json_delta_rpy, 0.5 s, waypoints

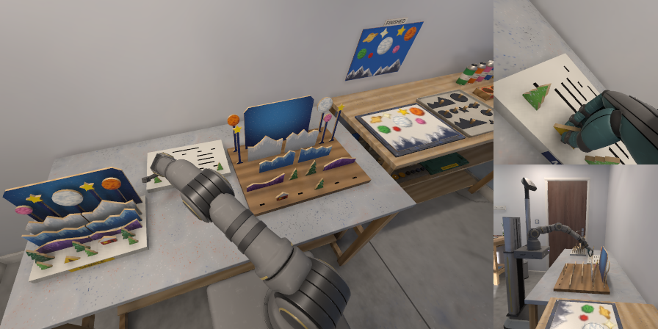R 642 242 41, 1 -3 -100, 100 -6 1, 2, tips 13 31 105, 18 45 106, 3 45 106. Base. Head -18 49. Camera 14 136 760, 62 -20 -75, -31 -95 0

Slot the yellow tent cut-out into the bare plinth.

{"arm": {"position": {"x": -0.6, "y": -1.0, "z": -0.7}, "grip": 0.10, "thumb": {"thumb_x": 0.1, "thumb_y": -2.5, "thumb_z": 0.1}, "index": {"index_x": 0.3, "index_y": 2.8, "index_z": 0.2}, "middle": {"middle_x": -0.1, "middle_y": 2.9, "middle_z": 0.0}}}
